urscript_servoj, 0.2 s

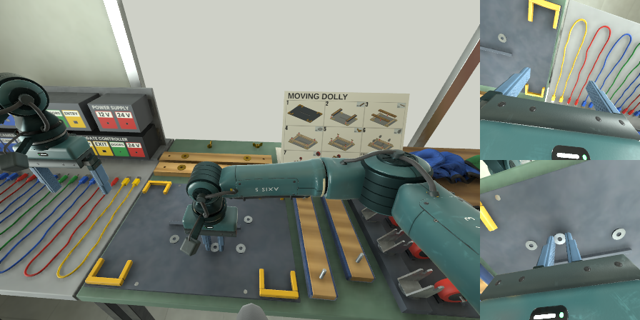R joints 82 2 -97 90 -98 83 -90, 381 79 21, 0 0 -100, 2 100 0, 21. L joints 99 73 -90 104 -85 98 -148, 422 382 164, 0 0 -100, 0 100 0, 110. Torso joints 344. Base. Camera 116 4 481, 80 4 -60, 5 -100 0
servoj([1.4317, 0.0277, -1.6871, 1.5663, -1.7085, 1.4530, -1.5672]) # right
rq_move(206) # right
servoj([1.7295, 1.2748, -1.5729, 1.8187, -1.4890, 1.7039, -2.5907]) # left
rq_move(0) # left
set_torso([0.344])
set_base([0.000, 0.000, 0.0000])

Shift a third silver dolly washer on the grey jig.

servoj([1.4208, 0.0241, -1.6974, 1.5401, -1.7214, 1.4368, -1.5879]) # right
rq_move(254) # right
